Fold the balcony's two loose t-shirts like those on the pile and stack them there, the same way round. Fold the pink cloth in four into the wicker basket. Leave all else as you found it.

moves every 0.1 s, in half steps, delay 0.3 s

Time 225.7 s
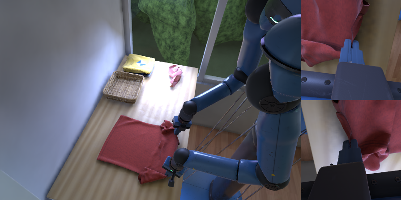C548 R544753410482598500402482499002e621666443 L528754350484598509586518452003e603660315

hold
R502502501 L501502498499500497500
R506512499500500496500 L504510498497500493500
R507518497502500492514 L506516499495500492513
R504512498 L503510499
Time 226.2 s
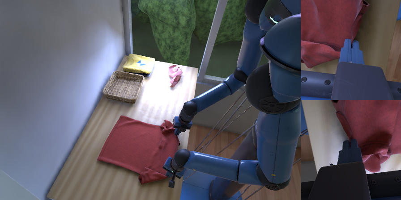C548 R544754411482598499402482499002e621666443 L529754350485598509586518452003e603661315

hold
hold
L500500500
L500500500
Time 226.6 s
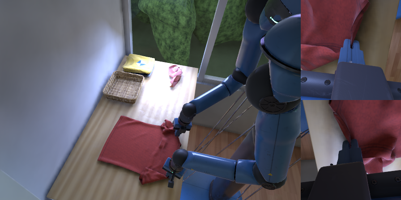C548 R545756410486599500401486499010e619666442 L529756350488599507586514451011e601661316

hold
hold
hold
hold
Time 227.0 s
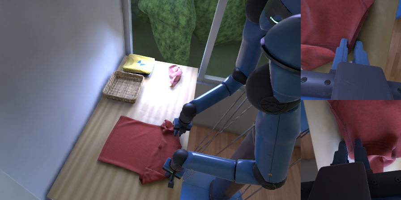C548 R545757410486599500401486499016e619666442 L529756349488599507586514451016e601661316

R503500499499500497500 L503500499
R517498499499500494500 L517498492498500496500
R532496501501500491503 L530496486495500492504
R533486504500504488500 L529486483495496490500
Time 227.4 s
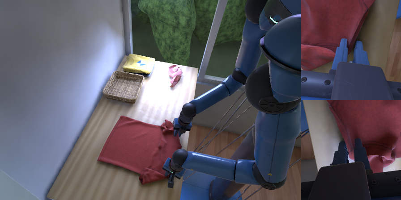C548 R545757410486599500401486499016e619666442 L529756349488599507586514451016e601661316

R526472507499508486509 L519472484493492489510
R516454512499512486500 L508454486493488489500
R507442516498514487512 L500442488495486490512
R498442522500514493500 L488444488497486493500
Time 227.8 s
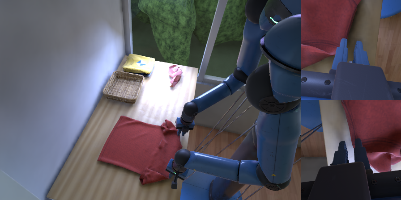C548 R552753411495600500400495502016e622666443 L535753346495600502588505454016e604660315

R491448530499514497500 L477452488499486497500
R481454538500514500500 L463456487500486500500
R473458544500514500505 L453458488500486500505
R469462547500512500500 L447466491500488500500
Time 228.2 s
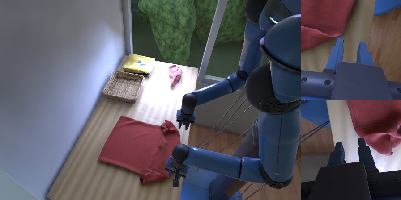C548 R552741416501600499401501513028e625665442 L533741343500600500593500463028e605660318

R467468546503512499500 L442474495500488500500
R468476541503510499500 L443482500498490499500
R468482537 L446488504
R469486535 L444492508500498500500
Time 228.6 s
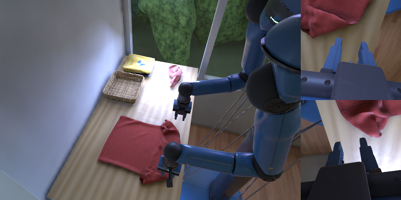C548 R546733425500600499402501521033e625665438 L523734341500600500596500472033e601662323

R467490534500500500503 L443494509500498500503
R472494527 L450496509500500500500
R480496518 L464498509
R490498508 L482500506
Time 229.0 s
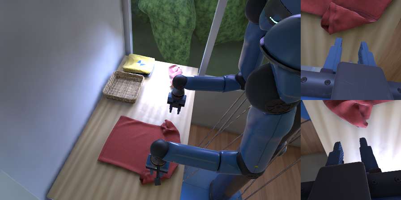C548 R539729433501600499403501524033e620667434 L511732342500600500597500475033e590666326

L494498501
R502500501
hold
hold
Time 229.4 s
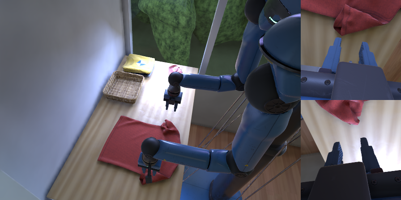C548 R535729436501600499403501524036e615667433 L504731344501600500597499475036e582667328

hold
R496500500499506497500 L497502505499500497500
R493502500498514496497 L494502513499502494500
R487504502495520492500 L490504520498502492500
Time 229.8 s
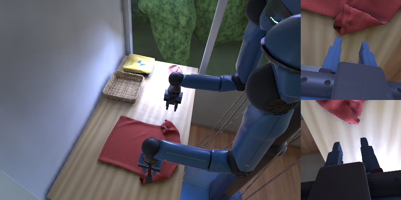C548 R536729436501600499403501524036e615667433 L504731344500600500597500475036e582667328

R485508502495524490500 L488506523496502491500
R487514502495526490500 L488510523497502489500
R487516502494526491500 L489514522497502489500
R488520500494526491500 L493518519497502489500
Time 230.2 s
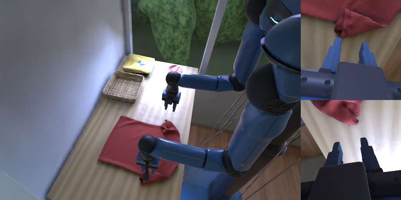C548 R534729437505600497407506535036e612668433 L503732347505600499596495474036e578668328

R492524498493526489497 L495520516496502488500
R494526499493526489500 L496524514496502488500
R495530497494526491500 L496526514497502489497
R495532497494526491500 L498528511497502489497
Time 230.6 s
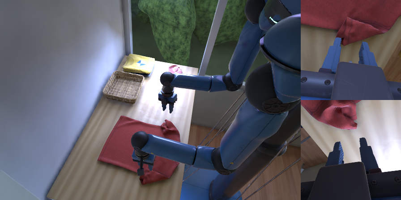C548 R531735437512599489418516555030e603668433 L501736352515599495595484473036e568668331

R498534496495526490500 L500528507497502489497
R498534496495526490500 L501530506497502489500
R500536496494524491497 L501532503497502489500
R500542496496516495500 L502538501498500492500
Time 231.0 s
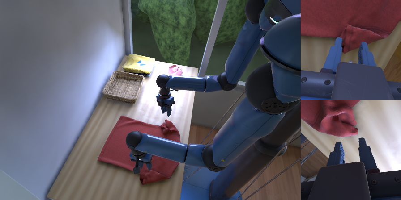C548 R530741436516597482430524567030e599668434 L500742354522597493593477472033e562668333

R503548495498510496497 L503544499
R502544497498504499497 L504540500
R502534497 L506530499500502500500
R504518498 L503516499
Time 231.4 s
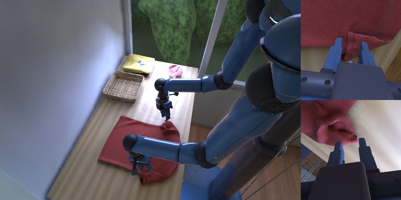C548 R530750435519595476443531576028e594668435 L500750355529595491591469472033e555667335

hold
hold
hold
R500500500500500500496 L501500498500498500494
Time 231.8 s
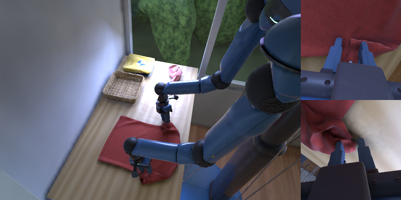C548 R530756434519595475444531576027e591668435 L501756355529595490591469471033e553667336

R501502498500500500491 L503502499500500500490
L503502499
R502502497500500500491 L504502498500500500490
R502502497 L504502498500498500490
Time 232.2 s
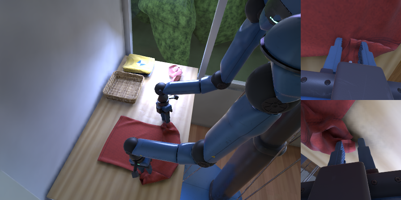C548 R530756434519595475444531577027e591668435 L501756354529595491591469472033e553667336

R502502497500500500495 L503502499500500500490
R502502497 L504502500500500500490
R504502498500500500497 L506504499500500500490
L504504498500500500492
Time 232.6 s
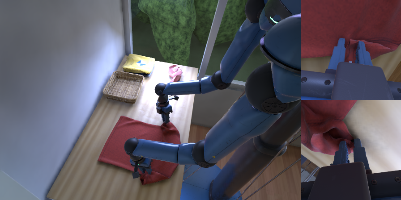C548 R531757434519595475444531577009e591668435 L502756354529595491591469472024e553667336

R501502498500500500495 L504502498500500500493
R502502497 L506502499500500500493
R502502497 L506504499500500500493
hold
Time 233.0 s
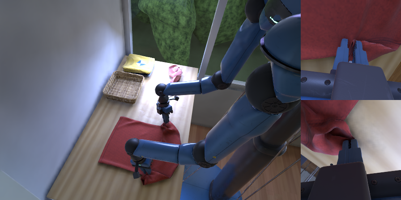C548 R531757433519595475444531577002e592668435 L502757354529595491591470471014e554667336

hold
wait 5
R503494502502502501500 L502490497501494503500
R503484507505504503500 L501476494501488506500
R504476509507506504500 L501466491503482511500
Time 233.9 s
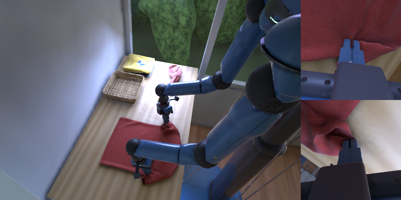C548 R531757433519595475443531577002e592668435 L503757354529595491591470471005e555667336

R504470509509508505500 L503460488503478514500
R505472510509510505500 L503464483503476514500
R507476511509512505500 L503470480501474514500
R510480511507514504500 L504476479499472513500
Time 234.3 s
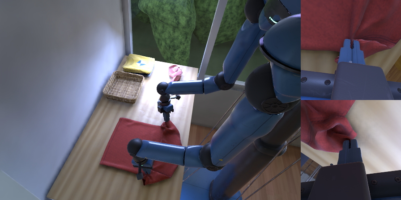C548 R532753435515596478446526580002e596668434 L503751352524597495595476481005e560668333

R509480508507514504500 L505480477499474513500
R510482506507512504500 L504484474499474513500
R515486507507512504500 L507488474500474512500
R513492506505510503500 L507492476498478511500
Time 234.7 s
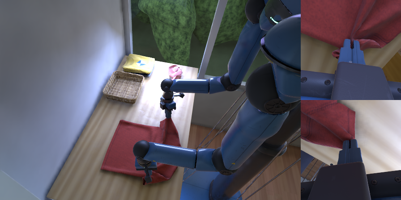C548 R534747437509598484454519587002e604668433 L504745347512599500599488503005e573668330

R510496504504508500500 L506496483499486509500
L502500489500492504500
hold
hold
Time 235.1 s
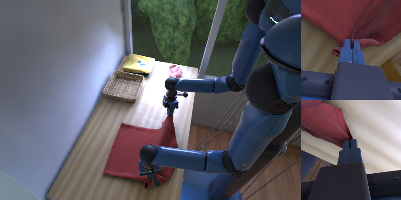C548 R536745438506599487459515590002e609668432 L506743343505600501598495518005e579668329

hold
L500498500
hold
R502500501502502501500 L500500500500502500500
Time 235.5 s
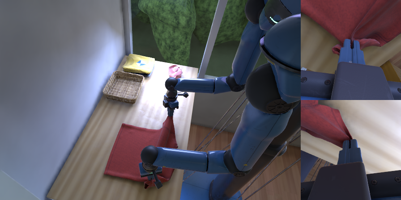C548 R536745438506599487461514591002e609668432 L506743342504600501598496520004e581668329

R506506501502504501500 L500508504499508497500
R511512502502508501500 L498514508500514493500
R514518504503514502500 L497522512499520490500
R516522505505518503500 L496526514500526488500
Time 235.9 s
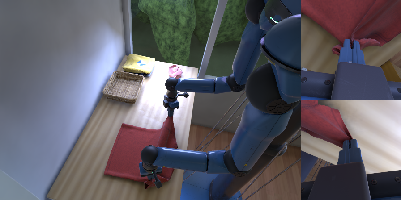C548 R537746438506599488461513591002e609668432 L506743342504600501598496519004e581668329

R516522505505518503500 L493528515501528487500
R514522504504516500500 L491528515501526487500
R512522503504514500500 L489528514498526487500
R510520504504512500500 L487526513498526487500
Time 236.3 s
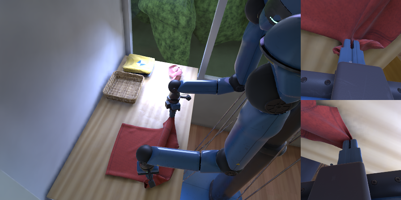C548 R540750439502599490473510596002e614668431 L505749345514599499599486499004e572668330

R508514502503510502500 L488520512499520490500
R505510503502508501500 L492514509499514494511
hold
L500500500
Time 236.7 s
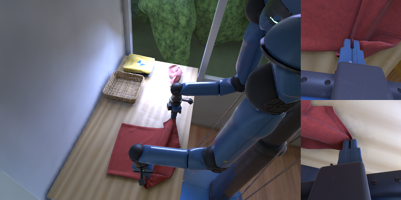C548 R542755440501600493481508598002e615667431 L502754348522597496596478483004e563668332

hold
hold
hold
hold
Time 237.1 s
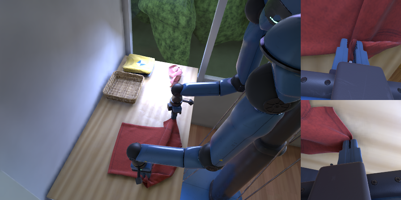C548 R543755440501600493483507598002e615667431 L502756349523597494595476479015e559668333

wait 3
L500500500501500498500
hold
hold
L499498497
L499496494500500500494
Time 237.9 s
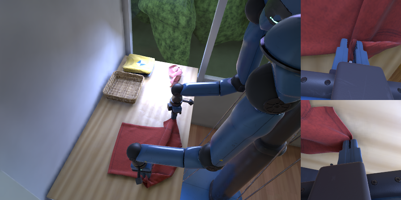C548 R543755440501600493483507598002e615667431 L502756349524597495595476479015e559668333

L500494493
L500496493
hold
L498498499
